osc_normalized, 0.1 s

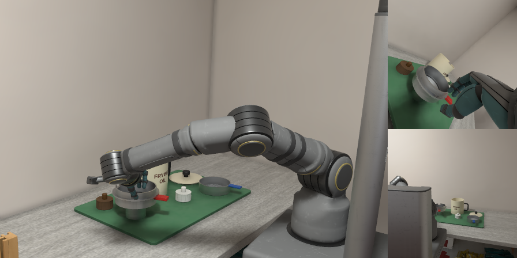R 513 135 130, 14 -42 -90, 29 -85 44, 28, tips 12 19 104, 18 60 106, 3 60 105. Base. Camera -180 993 560, 51 -83 -23, -85 -53 4

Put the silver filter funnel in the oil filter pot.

[0.079, -0.033, -0.026, -0.001, 0.001, 0.057, 0.31, 0.000, 0.000, 0.000, 0.000, 0.000, 0.000, 0.000, 0.000, 0.000, 0.000, 0.000, 0.000]
